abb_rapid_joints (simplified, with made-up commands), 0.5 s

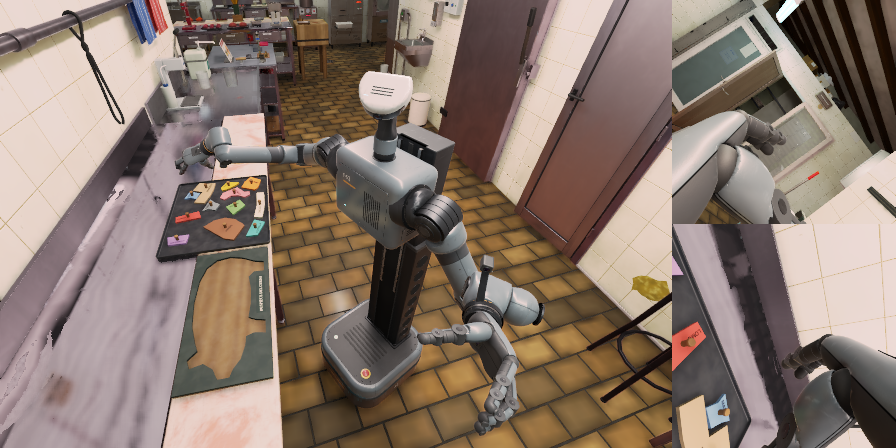R joints -17 60 30 112 24 -73 4, 432 -679 207, -7 -60 -80, 96 -26 11, 96, tips 17 -13 122, 29 106 123, 6 107 125, -13 40 67. L joints -17 24 66 137 -129 43 -93, 396 504 437, 97 -18 17, -16 -98 -12, 96, tips 17 13 122, 29 -106 123, 6 -107 125, -18 -107 121. Torso joints 710. Base. Camera 638 558 874, -45 -60 -66, -80 60 -1
T_ROB_R: MoveAbsJ [-17.2,59.5,29.9,112.0,24.5,-72.9,3.9], v10, fine, tool0;
T_ROB_R: g_MoveTo 96.0;
T_ROB_R: Set_thumb [16.9,-13.0,121.9];
T_ROB_R: Set_index [29.1,106.0,123.5];
T_ROB_R: Set_middle [5.6,107.0,124.6];
T_ROB_R: Set_ring [-13.1,40.0,67.2];
T_ROB_L: MoveAbsJ [-16.5,24.2,65.7,137.0,-128.6,42.6,-92.8], v10, fine, tool0;
T_ROB_L: g_MoveTo 96.0;
T_ROB_L: Set_thumb [16.8,12.6,122.0];
T_ROB_L: Set_index [29.1,-106.0,123.5];
T_ROB_L: Set_middle [5.6,-106.9,124.6];
T_ROB_L: Set_ring [-18.0,-107.0,121.0];
Set_torso [710.1];
Set_base [0.0,0.0,0.0];

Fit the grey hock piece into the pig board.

T_ROB_R: MoveAbsJ [-17.9,61.1,31.2,111.2,30.8,-77.7,9.4], v40, fine, tool0;
T_ROB_R: Set_thumb [16.8,-12.7,121.9];
T_ROB_R: Set_ring [-13.2,39.7,67.0];
T_ROB_L: MoveAbsJ [-16.5,24.3,65.7,137.0,-128.7,42.7,-92.7], v10, fine, tool0;
